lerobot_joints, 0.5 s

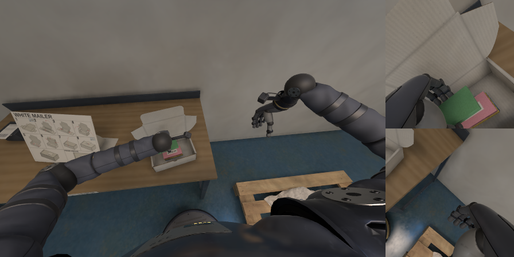R joints 25 77 -22 118 75 -89 32, 403 -381 1074, -42 0 -91, 91 0 -42, 72, tips 15 3 125, 21 90 125, 4 90 125, -13 91 122, -28 93 108. L joints 53 25 -83 108 19 -89 86, 493 41 934, 0 0 -100, -99 -12 0, 48, tips 15 -14 125, 21 -78 125, 4 -77 125, -12 -77 121, -28 -75 109. Torso joints 815. Base. Head -12 52. Camera 124 -16 1520, 61 -12 -78, -20 -98 0
{"right_j1.pos": 25.4, "right_j2.pos": 76.8, "right_j3.pos": -21.8, "right_j4.pos": 118.1, "right_j5.pos": 75.0, "right_j6.pos": -89.2, "right_j7.pos": 32.3, "right_grip.pos": 75, "right_thumb_x.pos": 15.1, "right_thumb_y.pos": 2.9, "right_thumb_z.pos": 124.6, "right_index_x.pos": 21.1, "right_index_y.pos": 90.2, "right_index_z.pos": 125.1, "right_middle_x.pos": 3.9, "right_middle_y.pos": 90.3, "right_middle_z.pos": 125.3, "right_ring_x.pos": -12.9, "right_ring_y.pos": 91.1, "right_ring_z.pos": 122.0, "right_little_x.pos": -27.5, "right_little_y.pos": 92.9, "right_little_z.pos": 107.9, "left_j1.pos": 53.2, "left_j2.pos": 24.9, "left_j3.pos": -82.6, "left_j4.pos": 107.5, "left_j5.pos": 19.0, "left_j6.pos": -89.1, "left_j7.pos": 86.3, "left_grip.pos": 51, "left_thumb_x.pos": 14.9, "left_thumb_y.pos": -14.3, "left_thumb_z.pos": 124.5, "left_index_x.pos": 21.4, "left_index_y.pos": -78.0, "left_index_z.pos": 125.4, "left_middle_x.pos": 4.0, "left_middle_y.pos": -77.5, "left_middle_z.pos": 125.4, "left_ring_x.pos": -12.4, "left_ring_y.pos": -76.9, "left_ring_z.pos": 121.5, "left_little_x.pos": -27.9, "left_little_y.pos": -74.6, "left_little_z.pos": 109.2, "t1.pos": 815.0, "forward.pos": 0.0, "left.pos": 0.0, "turn_left.pos": 0.0, "pan.pos": -11.6, "tilt.pos": 51.7}

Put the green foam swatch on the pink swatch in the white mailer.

{"right_j1.pos": 25.4, "right_j2.pos": 76.8, "right_j3.pos": -21.7, "right_j4.pos": 117.9, "right_j5.pos": 75.2, "right_j6.pos": -89.1, "right_j7.pos": 32.1, "right_grip.pos": 76, "right_thumb_x.pos": 15.1, "right_thumb_y.pos": 2.6, "right_thumb_z.pos": 124.6, "right_index_x.pos": 21.1, "right_index_y.pos": 90.4, "right_index_z.pos": 125.1, "right_middle_x.pos": 3.9, "right_middle_y.pos": 90.4, "right_middle_z.pos": 125.3, "right_ring_x.pos": -12.9, "right_ring_y.pos": 91.2, "right_ring_z.pos": 122.0, "right_little_x.pos": -27.5, "right_little_y.pos": 93.0, "right_little_z.pos": 108.0, "left_j1.pos": 48.3, "left_j2.pos": 19.7, "left_j3.pos": -85.3, "left_j4.pos": 95.3, "left_j5.pos": 11.6, "left_j6.pos": -81.0, "left_j7.pos": 88.6, "left_grip.pos": 48, "left_thumb_x.pos": 15.5, "left_thumb_y.pos": -15.9, "left_thumb_z.pos": 124.1, "left_index_x.pos": 21.4, "left_index_y.pos": -77.2, "left_index_z.pos": 125.4, "left_middle_x.pos": 4.0, "left_middle_y.pos": -76.8, "left_middle_z.pos": 125.3, "left_ring_x.pos": -12.4, "left_ring_y.pos": -76.1, "left_ring_z.pos": 121.3, "left_little_x.pos": -27.9, "left_little_y.pos": -74.5, "left_little_z.pos": 109.2, "t1.pos": 814.6, "forward.pos": 0.0, "left.pos": 0.0, "turn_left.pos": 0.0, "pan.pos": -11.6, "tilt.pos": 51.7}
